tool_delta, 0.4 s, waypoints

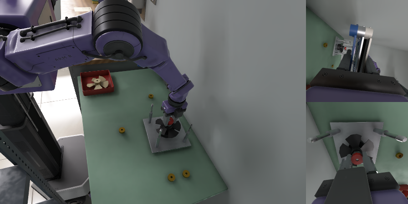R 151 594 469, 0 100 1, -91 1 -42, 34. L 2 493 898, 66 1 -75, 1 -100 0, 36. Base. Camera 696, 9 71 69, 99 -13 0

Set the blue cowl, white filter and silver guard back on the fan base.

R500502499500500517513 L499501500499500500464 B500500500
